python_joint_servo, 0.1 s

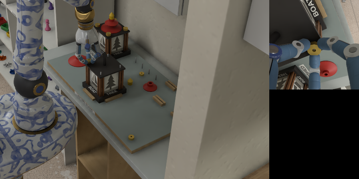R joints -6 1 19 128 -5 50 -93, 360 125 159, 4 -4 -100, -51 86 -6, 16, tips 0 -15 146, 14 6 146, -14 9 146. Torso joints 550. Base. Camera -397 -1144 1173, 49 62 -62, 81 -58 5
arm.servo_j([-0.109, 0.026, 0.333, 2.227, -0.084, 0.871, -1.616])
arm.gripper.move(0.016)
arm.move_thumb(0.000, -0.015, 0.146)
arm.move_index(0.014, 0.006, 0.146)
arm.move_middle(-0.014, 0.009, 0.146)
torso.move(0.550)
base.move(0.000, 0.000, 0.000)

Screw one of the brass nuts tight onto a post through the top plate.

arm.servo_j([-0.121, 0.022, 0.322, 2.229, -0.084, 0.868, -1.074])
arm.gripper.move(0.001)
arm.move_thumb(0.000, -0.007, 0.142)
arm.move_index(0.001, 0.002, 0.140)
arm.move_middle(-0.003, 0.001, 0.140)
